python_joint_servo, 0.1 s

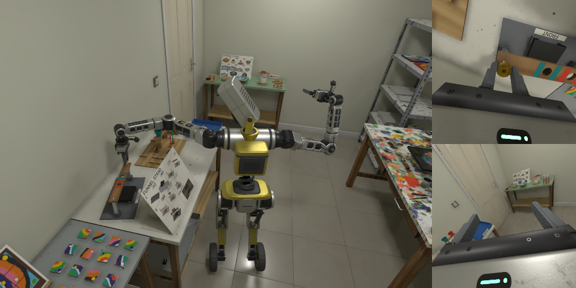R joints 20 69 53 110 -83 81 6, 361 -441 1325, 94 33 -9, 31 -94 -13, 110. L joints 96 54 86 62 87 91 155, 100 743 959, 0 0 -100, -100 -2 0, 29. Torso joints 393. Base. Camera -1187 247 1929, 83 -4 -55, -3 -100 3
right.servo_j([0.356, 1.208, 0.932, 1.924, -1.455, 1.422, 0.111])
right.gripper.move(0.110)
left.servo_j([1.667, 0.944, 1.509, 1.076, 1.514, 1.584, 2.708])
left.gripper.move(0.029)
torso.move(0.393)
base.move(0.000, 0.000, 0.000)

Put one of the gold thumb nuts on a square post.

right.servo_j([0.351, 1.190, 0.940, 1.935, -1.462, 1.428, 0.107])
left.servo_j([1.601, 0.943, 1.565, 1.081, 1.547, 1.562, 2.706])
left.gripper.move(0.020)
torso.move(0.398)
